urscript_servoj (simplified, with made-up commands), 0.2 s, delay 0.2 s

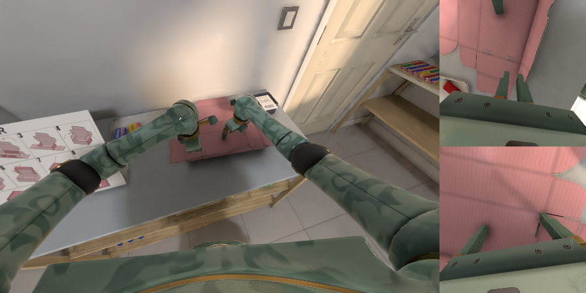R joints 57 6 -43 52 62 -89 21, 625 -110 797, 23 14 -96, 53 -85 0, 110. L joints 58 20 -64 99 83 -116 21, 492 60 879, 23 -6 -97, -97 -14 -22, 17. Torso joints 330. Base. Camera 139 -5 1356, 58 -4 -81, -8 -100 0
right: servoj([0.9892, 0.1127, -0.7492, 0.8989, 1.0826, -1.5450, 0.3722])
right: rq_move(0)
left: servoj([1.0161, 0.3443, -1.1182, 1.7226, 1.4466, -2.0324, 0.3688])
left: rq_move(217)
set_torso([0.330])
set_base([0.000, 0.000, 0.0000])

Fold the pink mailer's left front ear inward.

right: servoj([0.9854, 0.1040, -0.7572, 0.8587, 1.0773, -1.5205, 0.3391])
left: servoj([0.9145, 0.4133, -1.2081, 1.8667, 1.3562, -2.0441, 0.4819])
left: rq_move(255)
set_torso([0.329])
set_base([0.000, 0.000, -0.0003])
